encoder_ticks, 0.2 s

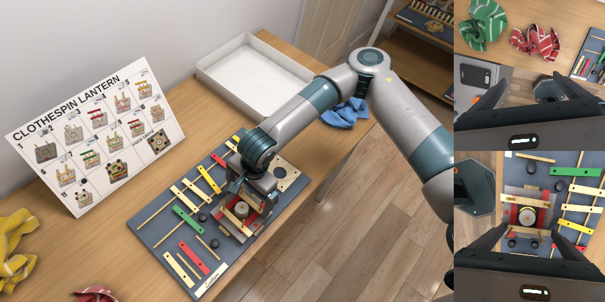R joints 88 57 -97 120 -96 82 -5, 513 -300 60, 0 0 -100, 93 -38 0, 122. L joints 112 35 -98 80 -74 97 -135, 677 244 304, 0 0 -100, 0 -100 0, 128. Torso joints 726. Base. Camera 444 99 898, 18 -52 -83, -93 -37 3
3048,2700,940,3412,959,2986,1995,122,3317,2446,934,2962,1211,3155,515,128,726,0,0,2048

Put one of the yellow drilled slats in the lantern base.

3066,2702,951,3417,980,3003,1994,122,3317,2446,934,2963,1211,3155,515,128,726,0,0,2048
